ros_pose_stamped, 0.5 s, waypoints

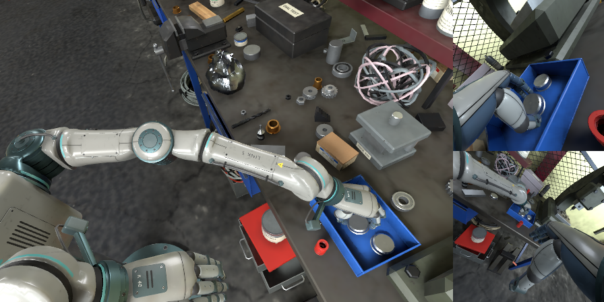R 489 0 242, 0 0 -100, 91 41 0, 93, tips 15 -10 122, 21 103 119, 4 105 123, -13 105 119, -28 101 98. L 832 210 27, 23 -2 -97, -97 2 -23, 44, tips 16 -15 122, 24 -74 123, 6 -73 123, -8 -30 69, -17 -31 60. Camera 628 -43 683, -21 55 -81, 98 16 -14
right_pose: {position: {x: 0.4887, y: -0.0002, z: 0.2415}, orientation: {x: 0.545, y: 0.838, z: 0.000, w: 0.000}}
right_gripper: {position: 0.0931}
right_thumb: {thumb_x: 0.0148, thumb_y: -0.0097, thumb_z: 0.1220}
right_index: {index_x: 0.0213, index_y: 0.1034, index_z: 0.1191}
right_middle: {middle_x: 0.0039, middle_y: 0.1051, middle_z: 0.1229}
right_ring: {ring_x: -0.0126, ring_y: 0.1054, ring_z: 0.1195}
right_little: {little_x: -0.0284, little_y: 0.1015, little_z: 0.0984}
left_pose: {position: {x: 0.8321, y: 0.2097, z: 0.0268}, orientation: {x: -0.693, y: 0.711, z: -0.087, w: 0.077}}
left_gripper: {position: 0.0440}
left_thumb: {thumb_x: 0.0157, thumb_y: -0.0145, thumb_z: 0.1222}
left_index: {index_x: 0.0240, index_y: -0.0742, index_z: 0.1229}
left_middle: {middle_x: 0.0062, middle_y: -0.0730, middle_z: 0.1233}
left_ring: {ring_x: -0.0083, ring_y: -0.0296, ring_z: 0.0686}
left_little: {little_x: -0.0171, little_y: -0.0314, little_z: 0.0605}

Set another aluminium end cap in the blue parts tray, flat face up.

right_pose: {position: {x: 0.4891, y: -0.0002, z: 0.2413}, orientation: {x: 0.545, y: 0.838, z: 0.000, w: 0.000}}
left_pose: {position: {x: 0.8331, y: 0.2100, z: 0.0278}, orientation: {x: -0.693, y: 0.711, z: -0.087, w: 0.078}}
left_gripper: {position: 0.0673}
left_thumb: {thumb_x: 0.0159, thumb_y: -0.0039, thumb_z: 0.1212}
left_index: {index_x: 0.0242, index_y: -0.0856, index_z: 0.1229}
left_middle: {middle_x: 0.0062, middle_y: -0.0874, middle_z: 0.1224}
left_ring: {ring_x: -0.0088, ring_y: -0.0306, ring_z: 0.0721}
left_little: {little_x: -0.0171, little_y: -0.0314, little_z: 0.0666}
